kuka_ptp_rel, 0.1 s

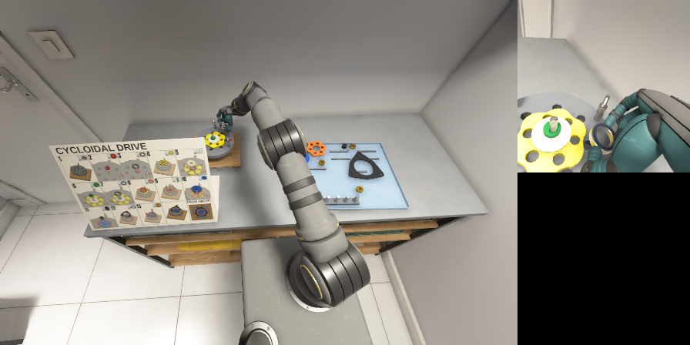R joints -21 57 -18 58 60 51 -40, 620 233 105, -26 33 -91, 86 50 -6, 17, tips 14 19 91, 14 59 92, 5 37 57. Torso joints 531. Base. Head -6 57. Camera 10 152 691, 55 -6 -83, -10 -99 0

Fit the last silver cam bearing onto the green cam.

PTP_REL {A1 -1.72, A2 -2.58, A3 -0.34, A4 3.48, A5 -0.24, A6 -2.60, A7 0.08}
GRIP(14.0)
